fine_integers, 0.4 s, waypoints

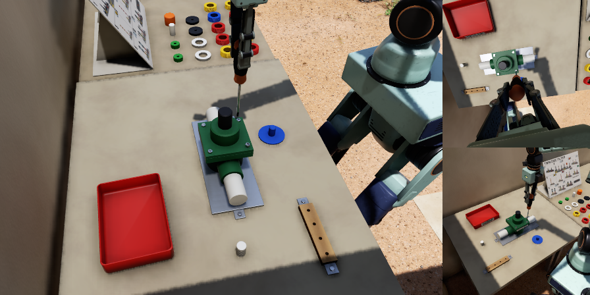R 422 -73 280, 0 1 -100, -9 -100 -1, 32. Base. Camera 726 516 717, -27 -62 -74, -92 40 1
42244,-7283,28025,-31322,1487,73,3227,0,0,0

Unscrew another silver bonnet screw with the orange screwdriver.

46112,-9723,27809,-27591,14999,40,2411,-6,6,0
